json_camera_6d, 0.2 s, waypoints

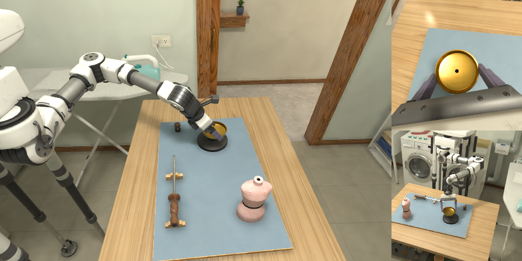R 65 -4 899, 51 45 74, 46 58 -67, 95. Base. Camera 680, -2 -76 -65
{"arm": {"position": [0.065, -0.004, 0.899], "rotation": [0.726, -0.682, -0.087, 0.465, 0.580, -0.669], "gripper": 0.095}, "base": [0.000, 0.000, 0.000]}

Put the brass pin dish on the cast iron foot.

{"arm": {"position": [0.066, -0.010, 0.918], "rotation": [0.724, -0.683, -0.090, 0.466, 0.582, -0.667], "gripper": 0.085}, "base": [-0.001, 0.000, 0.000]}
